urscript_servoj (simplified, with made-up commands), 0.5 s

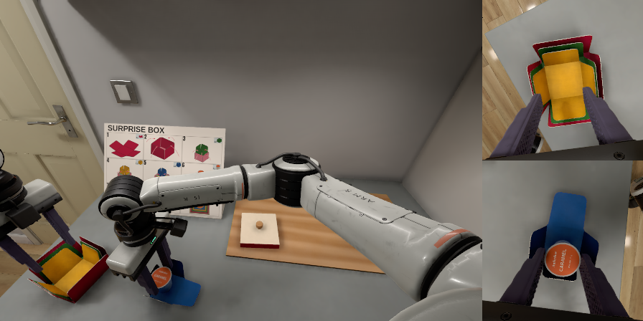R joints 75 10 -85 84 -104 91 28, 452 6 53, 0 0 -100, -71 71 0, 50. L joints 88 27 -89 63 89 -90 74, 588 203 120, 0 0 -100, 61 -79 0, 59. Torso joints 363. Base. Camera 147 -44 550, 72 -41 -56, -50 -87 0
right: servoj([1.3154, 0.1763, -1.4781, 1.4713, -1.8215, 1.5934, 0.4924])
right: rq_move(155)
left: servoj([1.5441, 0.4737, -1.5505, 1.1079, 1.5476, -1.5695, 1.2941])
left: rq_move(138)
set_torso([0.363])
set_base([0.000, 0.000, 0.0000])

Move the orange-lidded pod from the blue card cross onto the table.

right: servoj([1.4030, 0.2626, -1.4104, 1.6222, -1.7263, 1.6931, 0.4475])
right: rq_move(158)
set_base([0.000, 0.000, 0.0002])
